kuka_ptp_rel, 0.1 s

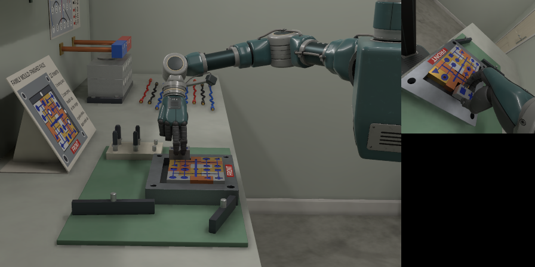R joints 89 51 -100 78 128 -75 -86, 539 -199 936, -1 -2 -100, -27 96 -2, 22, tips 15 28 124, 24 65 125, 6 64 125, -10 43 56, -22 42 51. Torso joints 697. Base. Camera 162 1100 1382, 23 -93 -29, -97 -25 2

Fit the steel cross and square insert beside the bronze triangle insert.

PTP_REL {A1 -0.55, A2 -0.03, A3 0.03, A4 0.04, A5 -0.21, A6 0.44, A7 -0.19}
GRIP(7.3)
